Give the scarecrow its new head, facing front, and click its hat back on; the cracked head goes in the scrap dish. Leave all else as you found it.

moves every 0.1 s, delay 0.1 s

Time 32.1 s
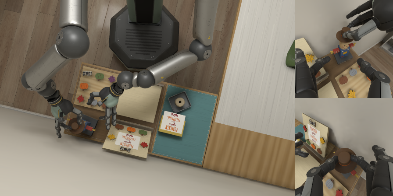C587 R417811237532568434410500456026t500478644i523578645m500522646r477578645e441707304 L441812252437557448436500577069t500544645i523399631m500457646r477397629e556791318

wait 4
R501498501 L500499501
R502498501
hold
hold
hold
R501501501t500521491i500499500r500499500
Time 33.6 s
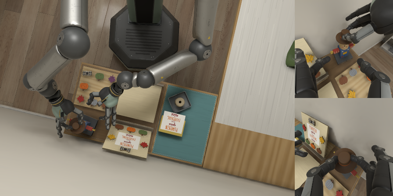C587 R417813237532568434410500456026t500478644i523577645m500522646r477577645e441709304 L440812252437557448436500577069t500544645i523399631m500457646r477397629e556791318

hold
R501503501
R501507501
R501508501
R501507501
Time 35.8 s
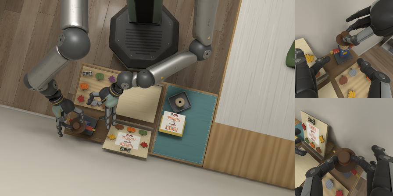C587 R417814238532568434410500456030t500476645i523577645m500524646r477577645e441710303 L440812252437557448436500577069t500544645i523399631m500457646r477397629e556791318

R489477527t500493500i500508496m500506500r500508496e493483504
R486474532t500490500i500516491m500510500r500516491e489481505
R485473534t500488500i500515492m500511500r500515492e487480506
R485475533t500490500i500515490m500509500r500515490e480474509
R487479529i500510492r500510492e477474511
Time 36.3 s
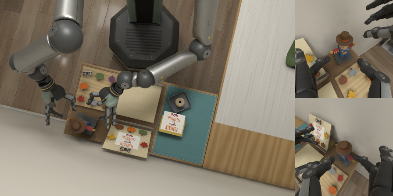C587 R410801253531568434410499457050t500466645i523593637m500534646r477593637e438700306 L440812252437557448436500577069t500544645i523399631m500457646r477397629e556791318

R490484522t500496500i500507494r500507494e479477511
R494489515e484483509
R498494508i500503498r500503498e491490505
hold
hold
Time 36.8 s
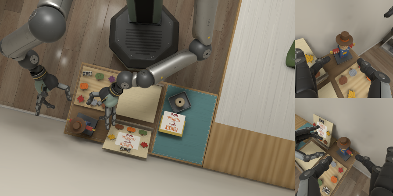C587 R406795261532568434410500456059t500461645i523603629m500537646r477603629e428689311 L440812252437557448436500577069t500544645i523399631m500457646r477397629e556791318

hold
hold
hold
hold
hold
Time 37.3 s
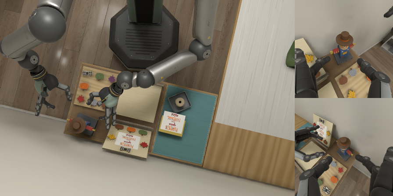C587 R406795261532568434410500456059t500461645i523603629m500537646r477603629e428689311 L440812252437557448436500577069t500544645i523399631m500457646r477397629e556791318

hold
hold
hold
hold
hold
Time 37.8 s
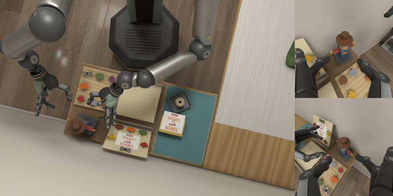C587 R406795261532568434410500456059t500461645i523603629m500537646r477603629e428689311 L440812252437557448436500577069t500544645i523399631m500457646r477397629e556791318

done
